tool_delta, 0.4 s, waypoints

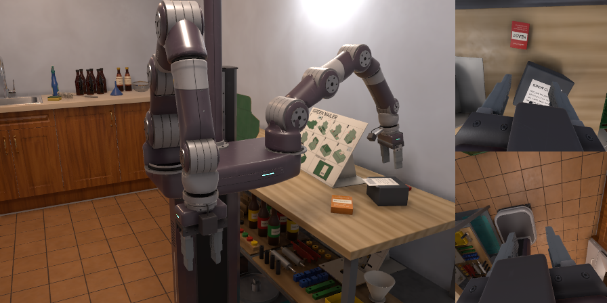R -56 439 715, 0 100 1, -90 0 -43, 50. L 631 465 1437, 20 98 4, 23 0 -97, 66. Base. Camera 602, 0 28 96, 100 1 0

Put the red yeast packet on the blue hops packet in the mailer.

R500500500499501500500 L549466530501501496500 B499500500
